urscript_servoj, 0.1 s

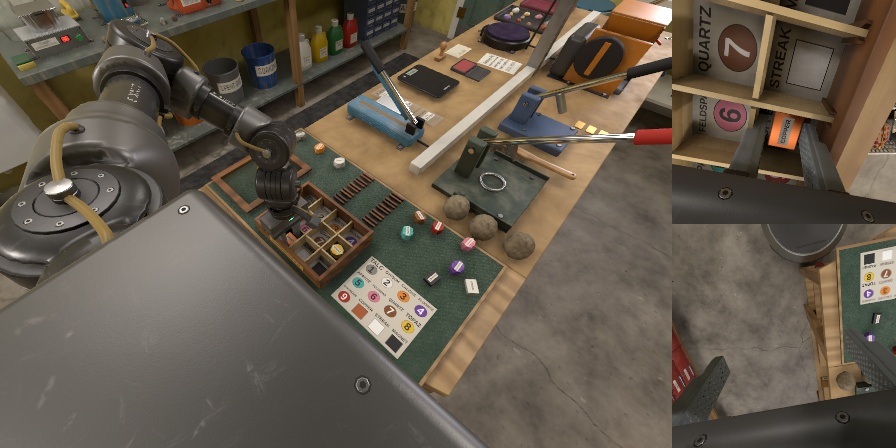R joints 131 37 -85 143 -79 42 -158, 326 -209 415, 0 0 -100, 0 100 0, 110. L joints 83 66 -123 124 -57 -23 -130, 324 408 36, 0 0 -100, -100 5 0, 31. Torso joints 876. Base. Head 42 55. Camera 103 48 681, 42 38 -82, 67 -74 0
servoj([2.2798, 0.6373, -1.4870, 2.4927, -1.3702, 0.7374, -2.7530]) # right
rq_move(0) # right
servoj([1.4460, 1.1464, -2.1438, 2.1663, -1.0007, -0.4098, -2.2753]) # left
rq_move(182) # left
set_torso([0.876])
set_base([0.000, 0.000, 0.0000])
set_head([0.7334, 0.9647])

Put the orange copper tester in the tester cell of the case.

servoj([2.2804, 0.6372, -1.4864, 2.4935, -1.3697, 0.7381, -2.7516]) # right
servoj([1.4447, 1.1494, -2.1446, 2.1699, -0.9999, -0.4130, -2.2758]) # left
rq_move(161) # left
set_base([0.000, 0.000, -0.0005])
